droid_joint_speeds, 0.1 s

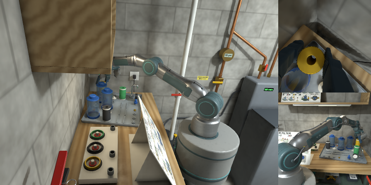R joints 11 65 39 -15 53 -145, 863 -219 98, 34 -28 -90, -63 -77 0, 53. Torso joints 196. Base. Camera 51 1014 720, 34 -84 -42, -91 -40 7

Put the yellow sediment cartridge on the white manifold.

[0.04, -0.44, 0.60, 0.03, -0.17, -0.10, 0.51, 0.000, 0.000, 0.000, 0.00]
